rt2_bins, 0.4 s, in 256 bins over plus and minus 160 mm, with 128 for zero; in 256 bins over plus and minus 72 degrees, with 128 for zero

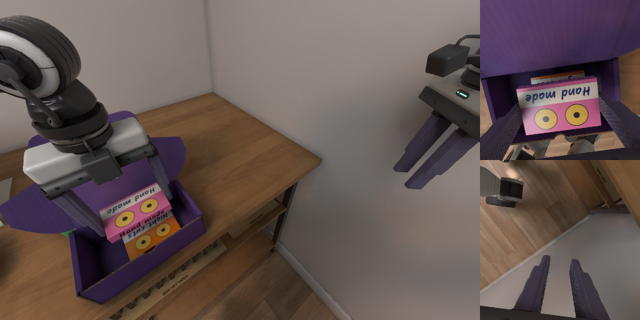R 417 -282 162, 0 0 -100, 100 0 0, 30. L 326 224 108, 0 0 -100, 70 -71 0, 108. Base. Head 6 43. Camera 152 9 415, 73 7 -68, 10 -99 0

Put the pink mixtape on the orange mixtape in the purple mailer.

0 128 128 128 128 128 128 195 127 126 86 128 128 128 60 128 128 128 128 128
